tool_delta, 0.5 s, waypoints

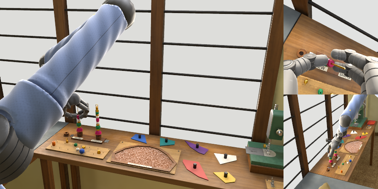R -330 574 1264, 20 87 45, 97 -24 3, 6, tips 0 -17 159, 15 9 159, -15 15 161. Camera 1493, 0 33 94, 100 -1 0

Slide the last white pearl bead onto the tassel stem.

R500500500500500500513t500496499i500510501m500506499
